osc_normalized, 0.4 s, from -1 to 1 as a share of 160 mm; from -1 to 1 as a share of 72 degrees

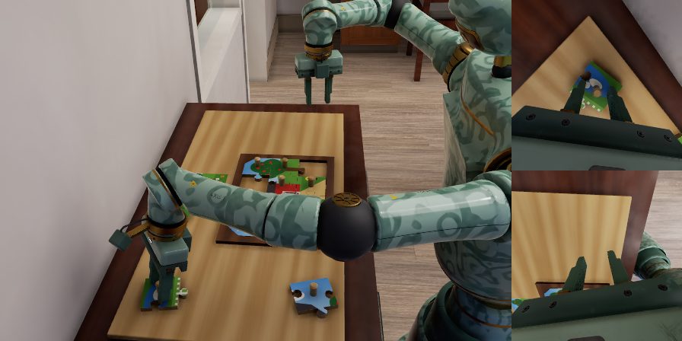R 435 -302 1027, -1 0 -100, -96 -26 1, 38. L 692 304 958, 19 12 -97, 58 -82 1, 38. Base. Camera 399 927 1655, 14 -81 -57, -99 -14 -5

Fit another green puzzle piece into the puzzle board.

[0.000, 0.000, 0.000, 0.000, 0.000, 0.000, 0.30, -0.005, 0.000, -0.005, 0.000, 0.000, 0.000, 0.98, 0.000, 0.000, 0.000]
